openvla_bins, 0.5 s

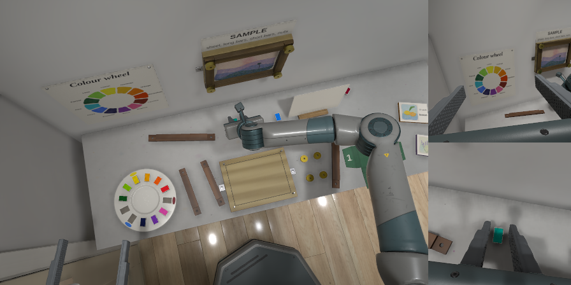R 82 -90 1214, -14 -28 95, 97 -25 7, 34. L -260 224 696, 2 -90 44, 100 0 -6, 128. Base. Camera 2000, 0 -24 -97

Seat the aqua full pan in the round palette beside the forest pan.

128 132 143 128 128 128 67 128 128 128 128 128 128 255 128 128 128
